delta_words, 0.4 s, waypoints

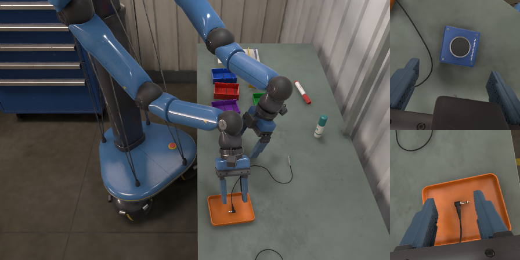R 114 907 571, 7 77 -64, -99 0 -11, 50. L 168 885 767, -35 93 -14, -37 0 93, 94. Camera 967, 0 73 68, 100 0 0

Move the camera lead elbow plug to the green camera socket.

R down 11 L down 10
